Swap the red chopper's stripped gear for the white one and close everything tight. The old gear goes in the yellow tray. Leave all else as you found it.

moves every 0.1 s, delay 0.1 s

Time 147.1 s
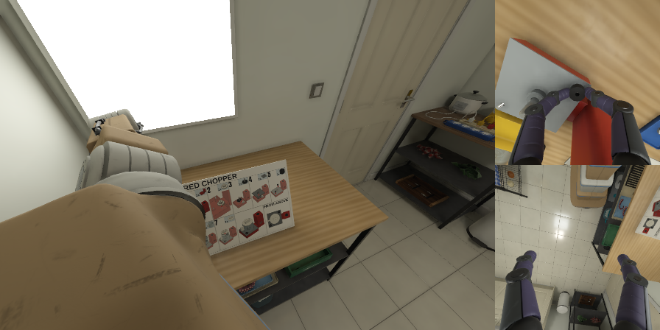C540 R600540255500600500446500584126t500426646i500574647e563482209 L394665385500600500550500587019t500518646i500482646e419555348 E557540

L499497497500447500500
L499497497500447500500
L500496497500445500500
L500497498501450500500
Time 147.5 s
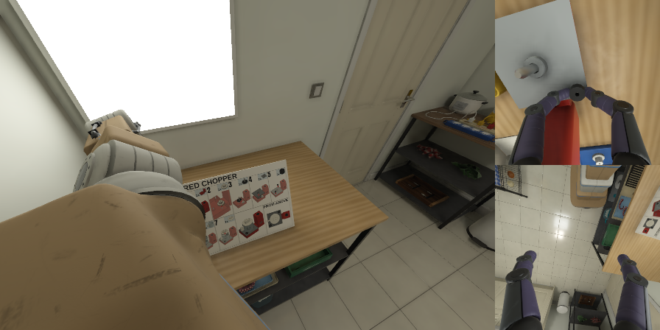C540 R600540255500600499446500584126t500426646i500574647e563482209 L394665385500600500474500597019t500518646i500482646e418555347 E557540

L500497498500468500500
L500496497500487500500
hold
hold
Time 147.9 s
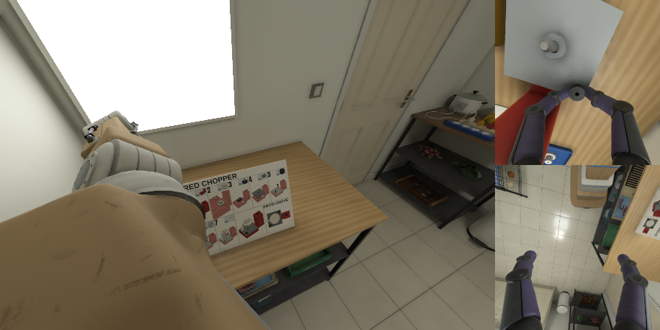C540 R600540255500600500446500584126t500426646i500574647e563482209 L394665385500600500432500573019t500518646i500482646e417556346 E557540

Lt500490496i500515494
L500497497500503500500t500497499i500505499
L500497498500512500500t500501500i500499500
L500497498501523500500t500503500i500497500
